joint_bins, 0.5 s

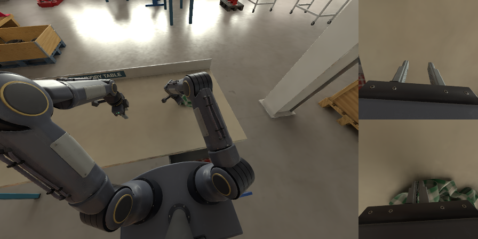R joints -18 71 -15 64 -35 47 -77, 645 -139 850, 21 -28 -94, 92 39 9, 4. L joints -19 30 -20 99 -15 45 101, 502 210 1001, 14 0 -99, 99 0 14, 45. Torso joints 569. Base. Head -12 57. Camera 43 -13 1569, 53 -11 -84, -20 -98 0

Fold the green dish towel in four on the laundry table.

114 104 131 153 131 135 135 14 128 128 128 128 128 128 128 103 128 128 128 128 128 128
